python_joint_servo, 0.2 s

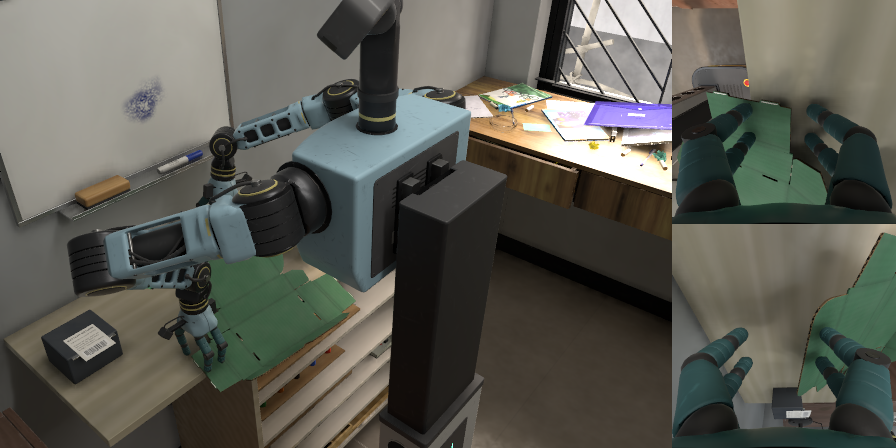R joints 81 13 -105 56 -79 63 41, 565 -43 994, 0 21 -98, -100 1 0, 74, tips 19 -45 131, 19 45 131, -19 45 131, -19 -45 131. L joints 71 44 -120 103 -118 53 71, 367 194 864, 0 0 -100, 100 -1 0, 56, tips 19 31 131, 19 -41 132, -19 -41 132, -19 32 131. Torso joints 873. Base. Camera -519 763 1865, 55 -63 -55, -76 -65 0
right.servo_j([1.407, 0.220, -1.832, 0.980, -1.376, 1.091, 0.724])
right.gripper.move(0.074)
right.move_thumb(0.019, -0.045, 0.131)
right.move_index(0.019, 0.045, 0.131)
right.move_middle(-0.019, 0.045, 0.131)
right.move_ring(-0.019, -0.045, 0.131)
left.servo_j([1.246, 0.767, -2.100, 1.791, -2.060, 0.924, 1.244])
left.gripper.move(0.056)
left.move_thumb(0.019, 0.031, 0.131)
left.move_index(0.019, -0.041, 0.132)
left.move_middle(-0.019, -0.041, 0.132)
left.move_ring(-0.019, 0.032, 0.131)
torso.move(0.873)
base.move(0.000, 0.000, 0.000)

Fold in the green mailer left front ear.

right.servo_j([1.405, 0.213, -1.832, 0.968, -1.377, 1.091, 0.714])
right.move_index(0.019, 0.045, 0.132)
left.servo_j([1.216, 0.754, -2.108, 1.763, -2.090, 0.897, 1.258])
left.gripper.move(0.040)
left.move_thumb(0.019, 0.022, 0.129)
left.move_index(0.019, -0.030, 0.131)
left.move_middle(-0.019, -0.030, 0.131)
left.move_ring(-0.019, 0.017, 0.128)
torso.move(0.872)
